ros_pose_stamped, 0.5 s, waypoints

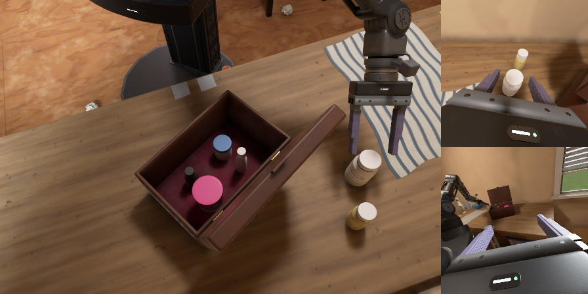R 393 -311 322, 34 92 -19, 94 -34 2, 110. L 331 801 124, 70 32 -64, 42 -91 1, 73. Camera 740 680 791, -37 -25 -90, -45 89 -6
right_pose: {position: {x: 0.3931, y: -0.3110, z: 0.3221}, orientation: {x: -0.627, y: -0.449, z: -0.526, w: 0.358}}
right_gripper: {position: 0.1100}
left_pose: {position: {x: 0.3307, y: 0.8009, z: 0.1244}, orientation: {x: -0.885, y: -0.195, z: -0.413, w: 0.087}}
left_gripper: {position: 0.0730}

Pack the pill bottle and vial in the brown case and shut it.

right_pose: {position: {x: 0.3931, y: -0.3109, z: 0.3221}, orientation: {x: -0.627, y: -0.449, z: -0.526, w: 0.358}}
left_pose: {position: {x: 0.3492, y: 0.8088, z: 0.1028}, orientation: {x: -0.885, y: -0.195, z: -0.413, w: 0.089}}
